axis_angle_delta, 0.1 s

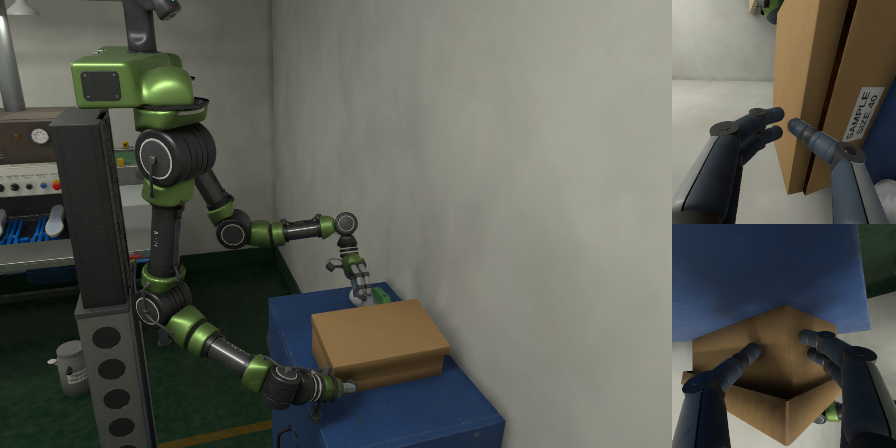R 423 -265 946, 50 70 -50, -81 58 0, 46, tips 0 -35 146, 12 24 147, -12 33 147. L 568 -69 1070, -1 -93 -38, 1 38 -93, 4, tips 0 13 143, 12 -8 145, -12 -8 145. Camera 74 -1264 1803, 30 88 -37, 95 -31 2

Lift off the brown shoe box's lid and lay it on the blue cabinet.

right position: 0.0 0.0 0.0; gripper: 4.5; thumb: 0.0 0.0 -0.1; index: 0.0 0.0 0.0; middle: 0.0 -0.3 -0.1
left position: 0.0 0.0 0.0; rotation: -0.85 -0.34 -0.40 0.2; gripper: 0.3; thumb: 0.0 0.0 0.2; index: 0.0 0.2 0.1; middle: 0.0 0.1 0.1
